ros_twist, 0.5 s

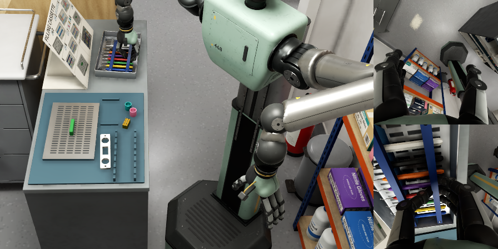R 70 -629 37, -5 4 -100, -69 72 6, 8, tips 0 -14 144, 23 11 146, 0 12 147, -23 13 146. L 421 400 350, 0 0 -100, 0 -100 0, 126, tips 0 76 145, 23 -74 147, 0 -74 147, -23 -74 147. Base. Camera 1143 795 1487, -50 -47 -73, -74 67 6

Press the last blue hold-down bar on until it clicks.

right_twist: {linear: {x: -0.002, y: -0.003, z: 0.018}, angular: {x: 0.00, y: 0.00, z: 0.00}}
right_gripper: {position: 0.000}
right_thumb: {thumb_x: 0.000, thumb_y: 0.000, thumb_z: 0.000}
right_index: {index_x: 0.000, index_y: 0.000, index_z: 0.000}
right_middle: {middle_x: 0.000, middle_y: 0.000, middle_z: 0.000}
right_ring: {ring_x: 0.000, ring_y: 0.000, ring_z: 0.000}
left_twist: {linear: {x: 0.000, y: -0.004, z: 0.001}, angular: {x: 0.00, y: 0.00, z: 0.00}}
left_gripper: {position: 0.126}
left_thumb: {thumb_x: 0.000, thumb_y: 0.000, thumb_z: 0.000}
left_index: {index_x: 0.000, index_y: 0.000, index_z: 0.000}
left_middle: {middle_x: 0.000, middle_y: 0.000, middle_z: 0.000}
left_ring: {ring_x: 0.000, ring_y: 0.000, ring_z: 0.000}
cmd_vel: {linear: {x: 0.000, y: 0.000}, angular: {z: 0.000}}
